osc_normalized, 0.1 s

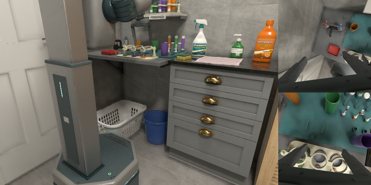R 521 -35 987, 27 2 -96, 8 -100 0, 125. L 497 264 1335, 7 31 -95, 42 -87 -25, 128. Base. Camera -654 -836 1093, 76 55 -35, 58 -81 -1

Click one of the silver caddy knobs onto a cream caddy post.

[0.120, -0.077, -0.014, 0.008, -0.014, 0.077, -0.95, 0.001, -0.002, 0.000, 0.000, 0.000, 0.000, -1.00, 0.000, 0.000, 0.000]
